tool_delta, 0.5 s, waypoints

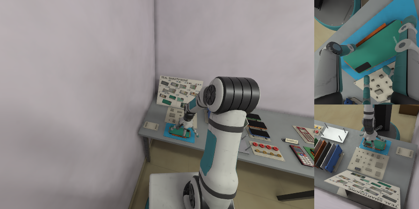R 221 746 483, 0 100 1, 26 -1 97, 92, tips 0 -54 146, 109 -36 133, 32 44 146, -31 44 147, -108 -36 133. Base. Camera 780, 0 69 73, 100 0 0

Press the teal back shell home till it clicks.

R529534492482500500483t500509500i503499497m494492500r505493500l496499496 B500500500
